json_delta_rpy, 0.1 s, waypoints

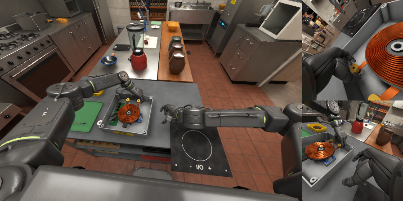R 403 -25 153, -6 43 -90, 99 16 1, 40, tips 12 3 105, 13 75 105, 5 36 62, -8 34 56, -17 33 50. L 563 141 62, 0 0 -100, 17 98 0, 36, tips 13 -15 104, 20 -64 106, 5 -64 105, -9 -34 53, -19 -33 47. Base. Head 6 52. Camera 130 8 628, 62 6 -78, 10 -99 0

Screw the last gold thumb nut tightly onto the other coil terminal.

{"right": {"position": {"x": 0.3, "y": -0.4, "z": -0.1}, "rotation": {"roll": 0.1, "pitch": 0.1, "yaw": -0.3}, "grip": 0.49, "thumb": {"thumb_x": 0.2, "thumb_y": 0.6, "thumb_z": -0.4}, "index": {"index_x": 0.0, "index_y": 0.2, "index_z": 0.0}, "middle": {"middle_x": 0.0, "middle_y": 0.1, "middle_z": -0.5}, "ring": {"ring_x": -0.4, "ring_y": 0.0, "ring_z": -0.2}, "little": {"little_x": 0.0, "little_y": 0.1, "little_z": -0.4}}, "left": {"position": {"x": 0.4, "y": -0.1, "z": 1.1}, "rotation": {"roll": 0.1, "pitch": 0.1, "yaw": 0.2}, "grip": 0.46, "thumb": {"thumb_x": 0.2, "thumb_y": 0.3, "thumb_z": 0.0}, "index": {"index_x": -0.1, "index_y": 0.4, "index_z": 0.0}, "middle": {"middle_x": -0.1, "middle_y": 0.8, "middle_z": 0.0}, "ring": {"ring_x": -0.1, "ring_y": -0.2, "ring_z": 0.5}, "little": {"little_x": 0.8, "little_y": 0.1, "little_z": -0.8}}, "base": {"forward": 0.0, "left": -0.3, "turn_left": 0.0}}
